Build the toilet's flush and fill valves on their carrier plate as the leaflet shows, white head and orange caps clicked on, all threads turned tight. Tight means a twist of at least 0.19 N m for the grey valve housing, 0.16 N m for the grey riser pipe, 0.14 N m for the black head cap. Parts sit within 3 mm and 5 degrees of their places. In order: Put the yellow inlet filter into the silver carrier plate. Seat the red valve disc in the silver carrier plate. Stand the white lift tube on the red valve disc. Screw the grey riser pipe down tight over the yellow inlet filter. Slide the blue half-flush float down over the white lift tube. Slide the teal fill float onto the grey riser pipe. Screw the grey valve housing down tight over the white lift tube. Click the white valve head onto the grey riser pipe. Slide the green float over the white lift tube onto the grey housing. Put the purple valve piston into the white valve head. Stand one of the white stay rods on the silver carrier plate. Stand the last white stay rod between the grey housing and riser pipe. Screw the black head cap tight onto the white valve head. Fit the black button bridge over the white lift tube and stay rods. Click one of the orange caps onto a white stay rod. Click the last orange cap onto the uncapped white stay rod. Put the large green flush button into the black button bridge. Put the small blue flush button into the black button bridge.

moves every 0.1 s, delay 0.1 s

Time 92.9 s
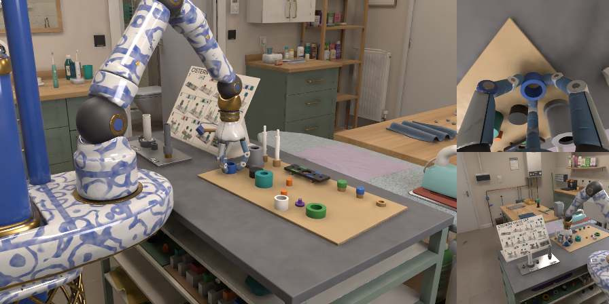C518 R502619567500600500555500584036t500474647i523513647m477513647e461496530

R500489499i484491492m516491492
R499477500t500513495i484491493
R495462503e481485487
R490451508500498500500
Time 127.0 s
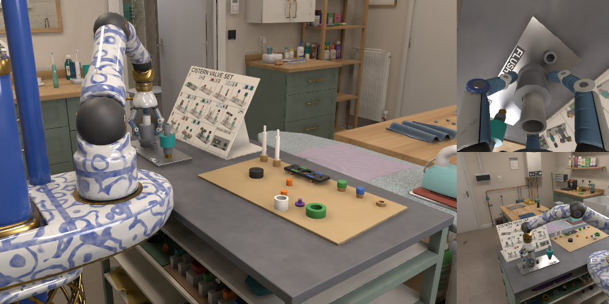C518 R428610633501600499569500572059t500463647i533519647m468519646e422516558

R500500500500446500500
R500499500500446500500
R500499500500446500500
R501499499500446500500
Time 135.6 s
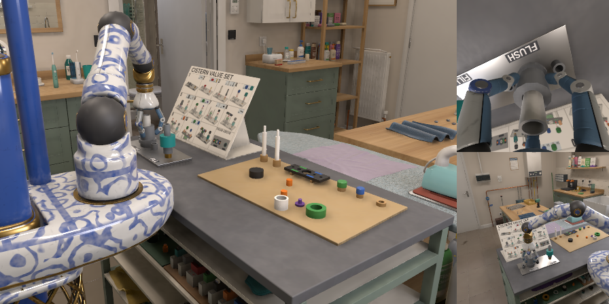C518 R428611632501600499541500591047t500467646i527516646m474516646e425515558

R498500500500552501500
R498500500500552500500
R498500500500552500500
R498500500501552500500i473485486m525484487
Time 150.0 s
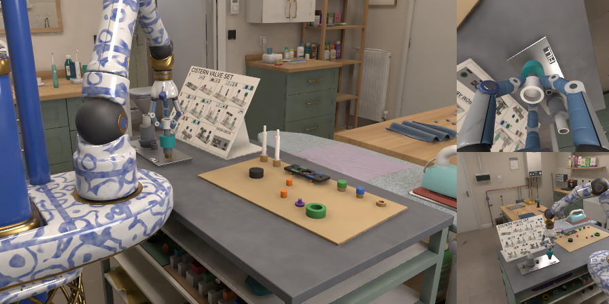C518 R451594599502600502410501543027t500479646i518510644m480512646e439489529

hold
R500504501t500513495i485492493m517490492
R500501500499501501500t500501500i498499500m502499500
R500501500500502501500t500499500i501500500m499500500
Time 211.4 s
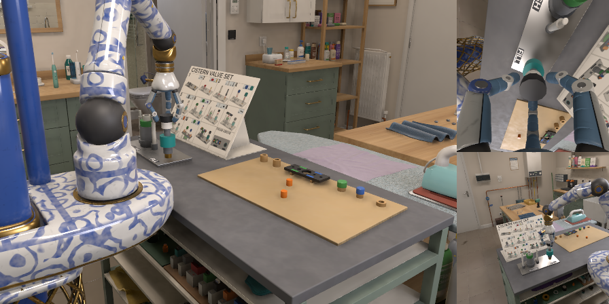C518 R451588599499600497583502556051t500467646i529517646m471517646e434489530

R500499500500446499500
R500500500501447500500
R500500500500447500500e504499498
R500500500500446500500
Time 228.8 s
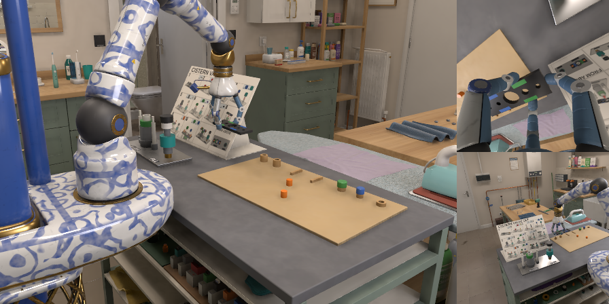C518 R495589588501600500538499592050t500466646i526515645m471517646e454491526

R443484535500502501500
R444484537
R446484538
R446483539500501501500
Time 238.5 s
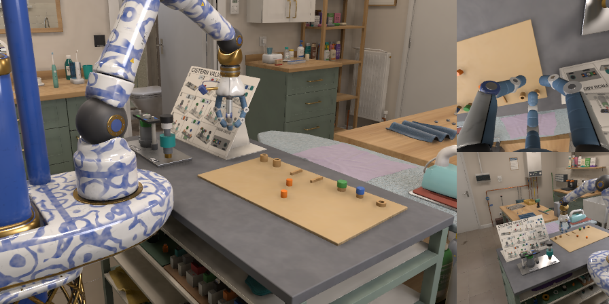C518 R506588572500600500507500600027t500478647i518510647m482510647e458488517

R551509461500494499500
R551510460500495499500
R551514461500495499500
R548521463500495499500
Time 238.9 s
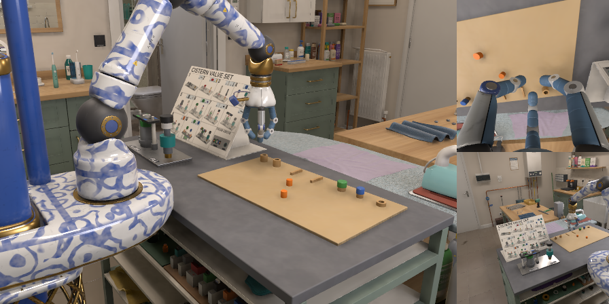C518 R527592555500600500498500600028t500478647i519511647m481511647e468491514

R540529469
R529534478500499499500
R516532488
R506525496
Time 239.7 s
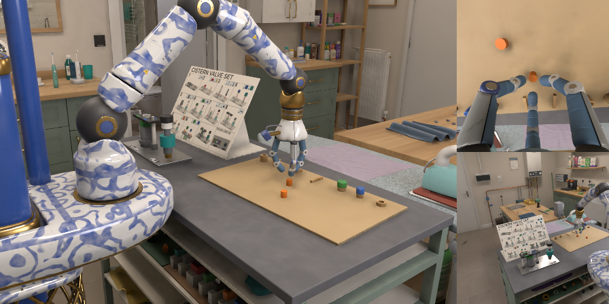C518 R544612540500600500493500600028t500478647i519511647m481511647e484501512

R500500500
Re498500504
hold
hold
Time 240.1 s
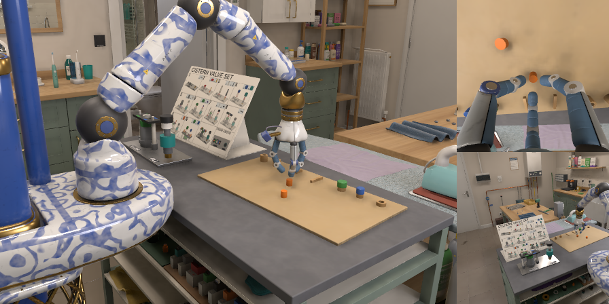C518 R545612540500600500494500600028t500478647i519511647m481511647e484501513

R500507501
R500515501
R499517501
R499514500t500503500i498499500m503499500
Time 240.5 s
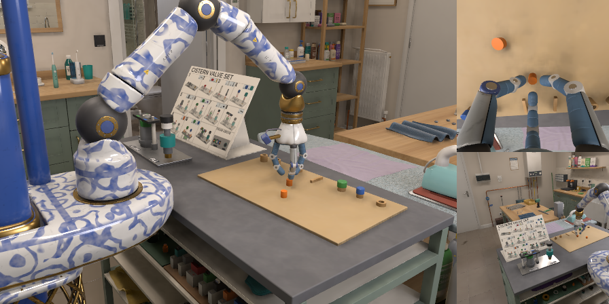C518 R545615541500600500494500600028t500478647i519511647m481511647e485503514

R500510500t500506500i496497500m505498500
R500506500m505497500
R500502500t500506500i496497500m505497500
Rt500506500i495498500m505497500
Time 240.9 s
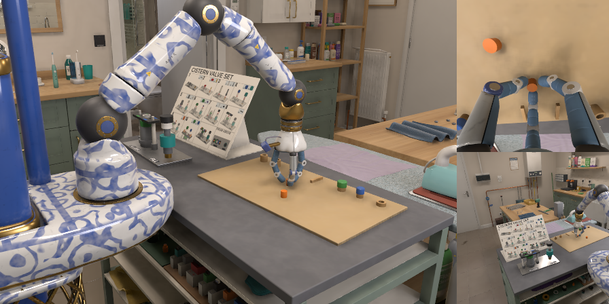C518 R544620541500600500494500600020t500483647i516509647m485509647e486505515

R500500500t500506500i495498500m505497500
Rt500504498i494497497m506496497
Rt500512493i484490490m517490489
Rt500520487i474485481m526485480
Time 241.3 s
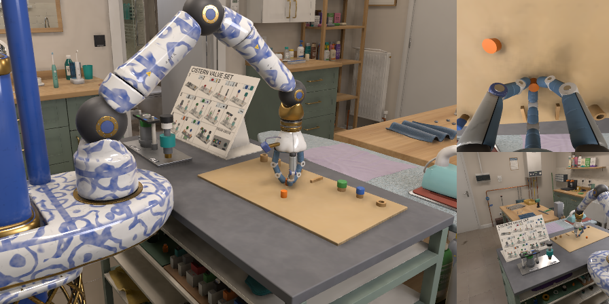C518 R544620541500600500494500600014t500487648i514508648m487508648e486505515

R500498500t500523486i472484479m528484478
R499489500t500521486m527485479
R497478502500499500500t500521487i472484478m526486480
R489466508
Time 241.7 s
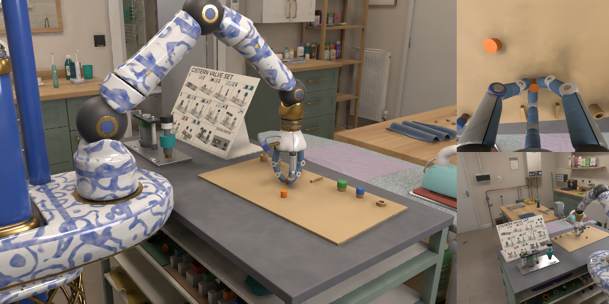C518 R544618541500600500494500600010t500488646i513507646m489506646e486504514

R479460516500497500500t500520488i472484479
R467463525500494501500
R458470533499491501500
R452478537499488501500
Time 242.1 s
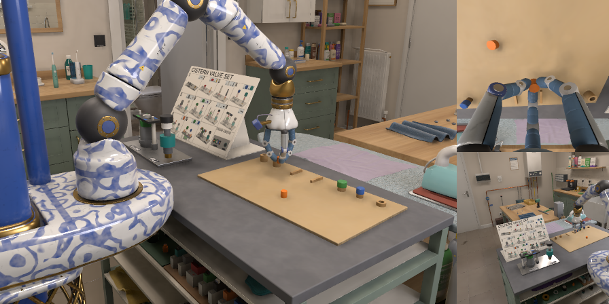C518 R536603547501600501489499599010t500489646i513507646m489506646e476496513

R450484539500486500500
R449486539500485501500
R449486539500484501500
R449487539500483501500
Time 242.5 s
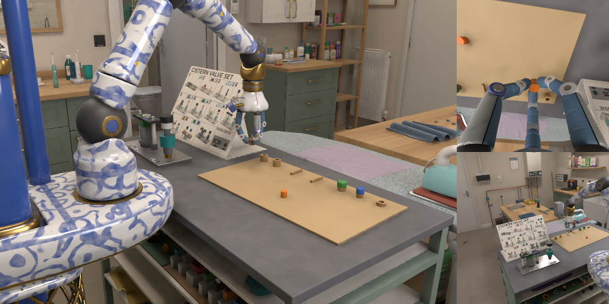C518 R517595564501600500470500595010t500489646i513507646m489506646e465490516

R449486539500483500500
R449486539500482500500
R449486539500481501500
R450486538500481501500
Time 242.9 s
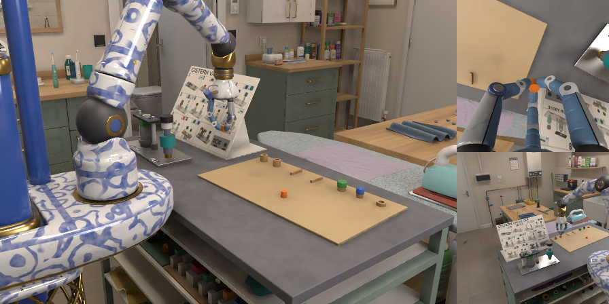C518 R496590581501600500447500585010t500489646i513507646m489506646e457488519

R450487539500481501500m527487480
R449487539500481500500
R449486539501482500500
R450486538501482501500
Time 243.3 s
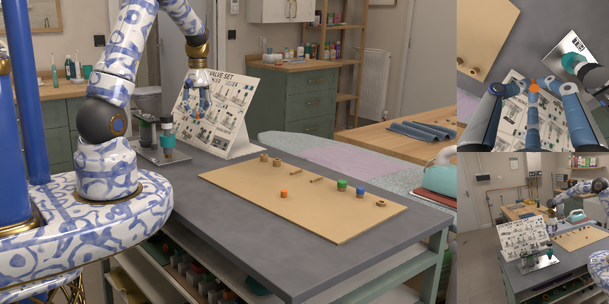C518 R475584598500600499426501567010t500489646i513507646m489507646e453490526

R450486538500482501500
R450487539500483501500
R449487539501484500500
R450486538501485500500
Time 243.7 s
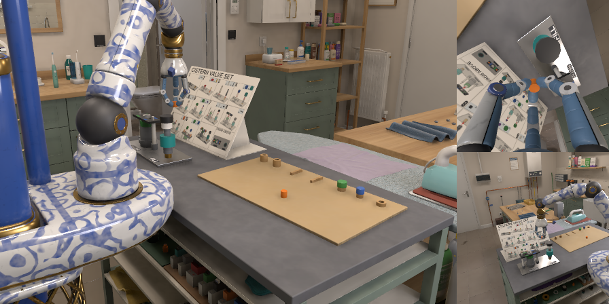C518 R454578615500600499411500546010t500489646i513507646m489507646e449496536

R450486538501486500500
R450491539501488501500i472484478
R450498538501490501500
R458512533501493500500
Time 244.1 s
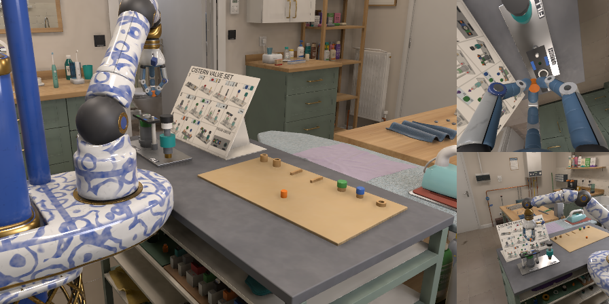C518 R434573632500600499404500527010t500489646i513507646m490507646e440507551

R469524525501496500500
R483527514
R494523506
R499515502
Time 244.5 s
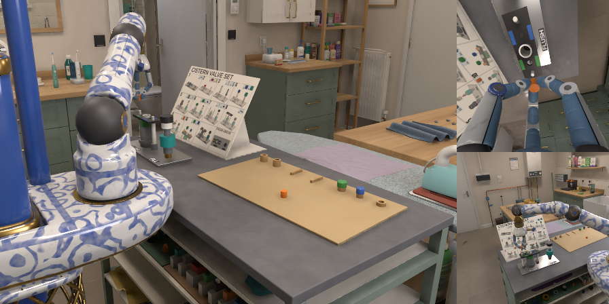C518 R420581643500600499402500519010t500489646i514507646m490507646e431524563

R500508501
R500503500500500500500
hold
hold
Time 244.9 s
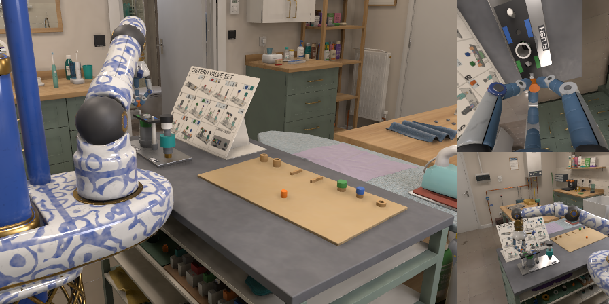C518 R420585644500600500402500519010t500489646i514507646m490507646e431524563

hold
Rt501519488i471484477m526487481
hold
hold
R501501500
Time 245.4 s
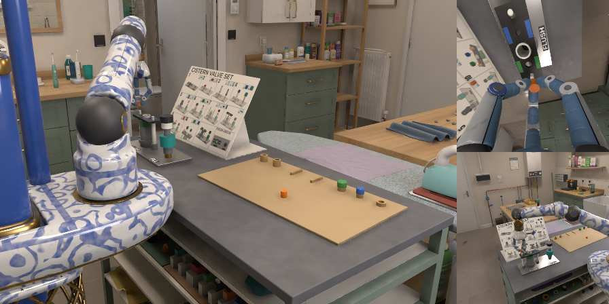C518 R420585644500600500402500519010t500489645i514507646m490507646e431524563

R501503501499500501500
R502505502498500502500
R502506502498500502500
R502505502499500502500
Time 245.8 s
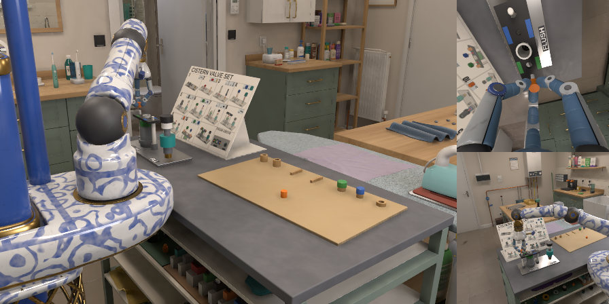C518 R420587644498600498402498519010t500489645i514507646m490507646e431527564

R501504500
R501503500t501519489i470485477
R500504500
R500505500
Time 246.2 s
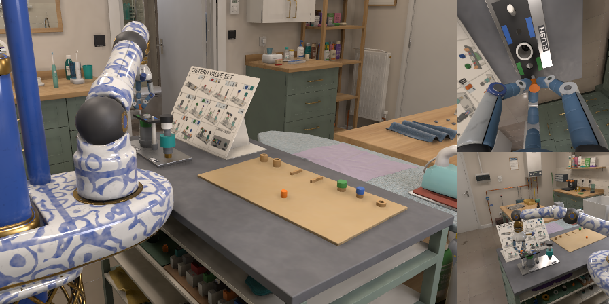C518 R421588644497600498402497519010t500489645i513507646m490507646e432529565

R500505500
R500504500
R500504500
R500504500
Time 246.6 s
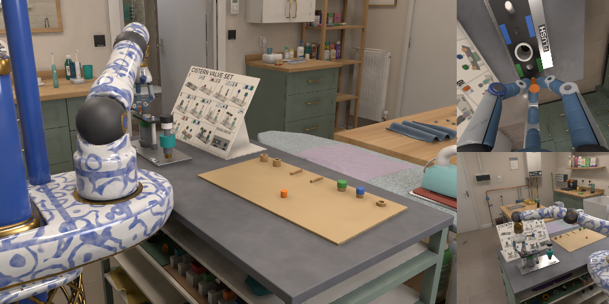C518 R420591644497600498402497519010t500489645i513507646m490507646e432529565

R500505500
R500505500t501519489
R500505500t501519489
R501504500t501519489
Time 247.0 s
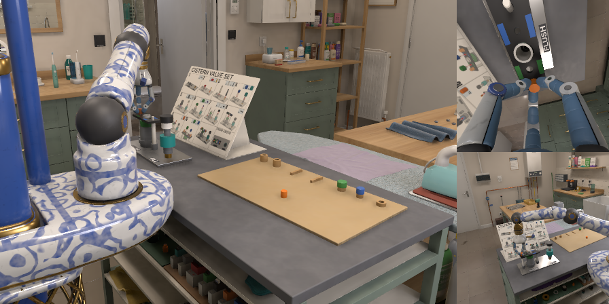C518 R420593645497600498402497519010t500489645i513507646m490507646e433529565

R500499500t501518489
R500499500t501518489
Rt501519489
Rt501519489
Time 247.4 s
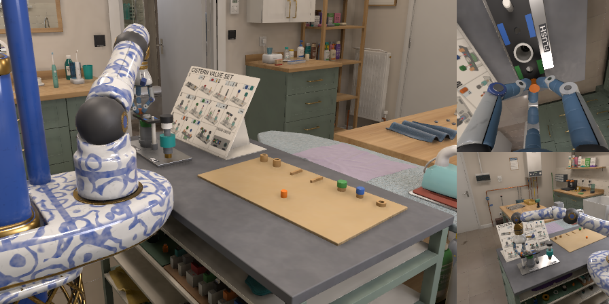C518 R420592645497600498402497519010t500489645i513507646m490507646e433529565

Rt501518489
Rt501518489i470484476
R500500500t501518489
R500502500t501518489
R500503500t501518489
R500504499t501518489
R501505500t501518490m526487482
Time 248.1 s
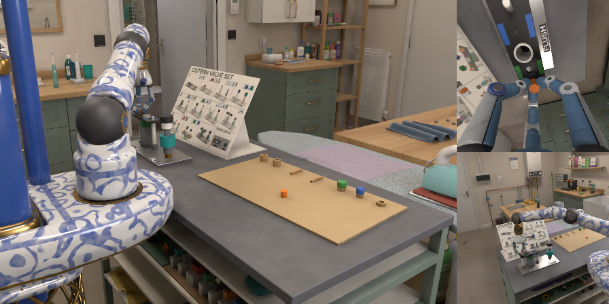C518 R420593645497600498402497519010t500489645i513507646m490507646e433529565

R501506500t502518490
R500507500499500500500t502518490
Rt502518490
Rt502518490
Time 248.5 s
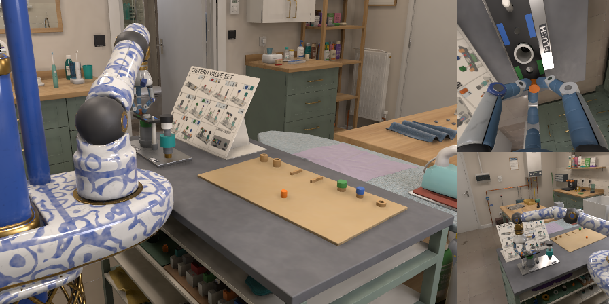C518 R421593644496600498402497519010t500489645i513507646m490507646e433529565

Rt502518490
Rt502518490
R500505501t501511494i480490488m516492490
R500502501500501500500t500502499i496498499m503498499
R500500500500502500500t500499500i501500500m499500500
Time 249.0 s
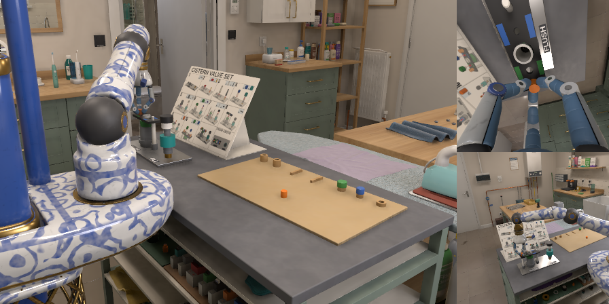C518 R421593644496600498402497519010t500488645i513507646m490507646e433529565

R500500499499502500500t500499500i501501500m499500500
Rt500498500m499501500
R500501500500501500500t500498500i501501500m498501500
Rt500494500i503502500m495503500
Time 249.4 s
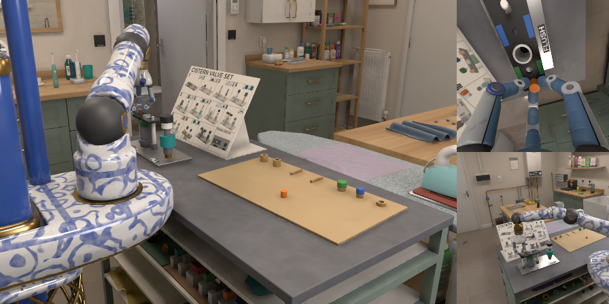C518 R420593644496600497402497522015t500486646i516509646m488508646e432529565

Ri504503500m495503500
Rt500495501i502502500m496502500
R501495500t500497501i501501500m497501500
R501484499
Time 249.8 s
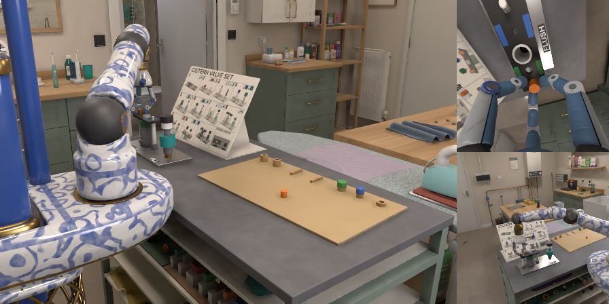C518 R420593644496600497403497522025t500480646i519511646m483510646e433529565

R504472495
R513461487t500499500
R524460476500501500500
R537471464500502500500
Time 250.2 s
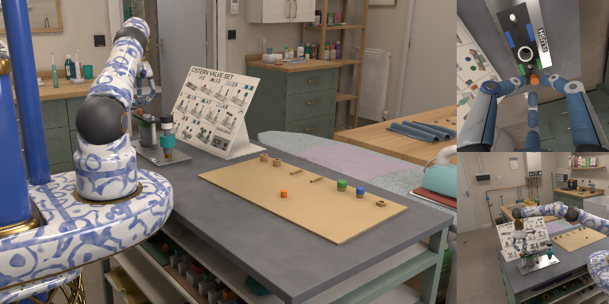C518 R423583642497600498403497522027t500479647i519511646m481511646e434524562

R545487455500503500500
R549499451499503499500
R549505450499504499500
R548507452499504499500
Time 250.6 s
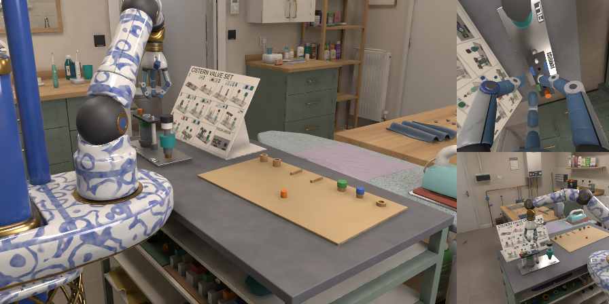C518 R440575624497600499403497526028t500478647i519511646m481511646e445501544

R549508451499504500500
R550508451499505499500
R549507452499505499500
R549507452499505499500
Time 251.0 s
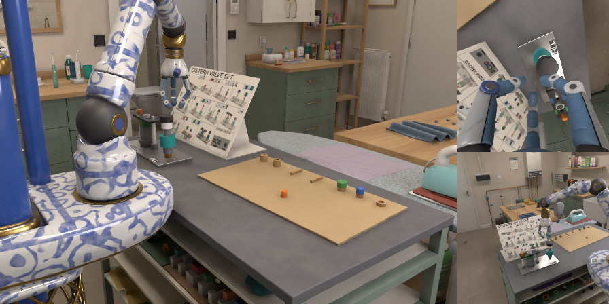C518 R460579603497600499405498532028t500478647i519511646m481511646e451490527

R549507452499505499500
R549507452499505499500
R549507452499506499500
R550507451499506499500
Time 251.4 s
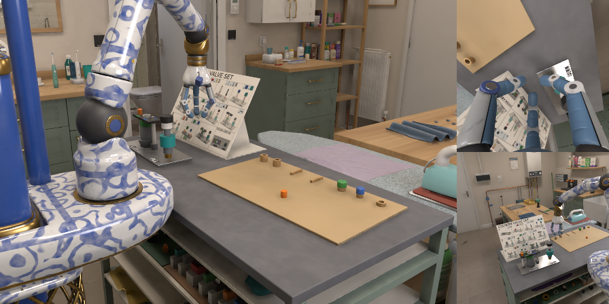C518 R479582582498600499408498539028t500478647i519511646m481511646e452485514

R549507451500505499500
R549507452500505499500
R549507452499505499500
R549507452499505499500
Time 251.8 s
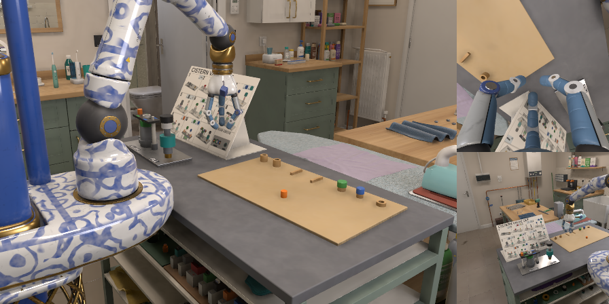C518 R499585561499600500411499546028t500478647i519511646m481511646e454483506

R549507452500505499500
R550507451500504499500
R548510452500504499500
R547518454499504499500
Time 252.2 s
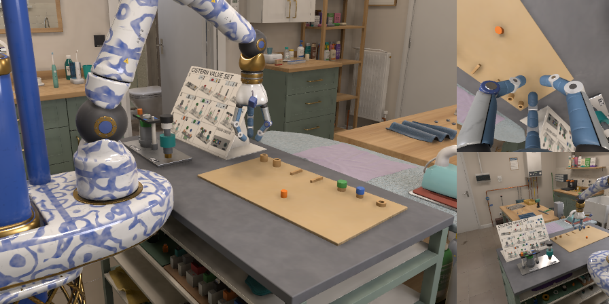C518 R519588540499600500415499552028t500478647i519511646m481511646e461484501

R541528459499503499500
R532539470
R521543481
R510536491
